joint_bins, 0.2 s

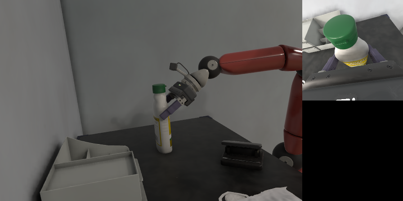R joints 25 -14 42 103 26 34 -20, 511 233 135, 73 37 -57, 45 -89 0, 83. Torso joints 181. Camera 330 961 348, 27 -94 -22, -96 -26 -10

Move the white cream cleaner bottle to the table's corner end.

129 128 128 124 126 132 130 172 128
